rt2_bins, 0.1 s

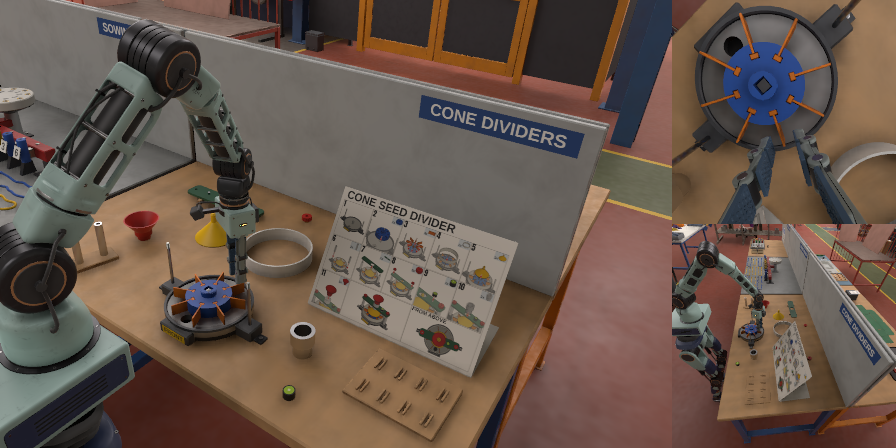R 482 22 945, -1 0 -100, 43 90 0, 28. Base. Camera -275 -724 1714, 72 46 -52, 56 -83 5

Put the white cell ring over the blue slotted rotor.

0 136 129 129 128 127 112 203 128 128 128
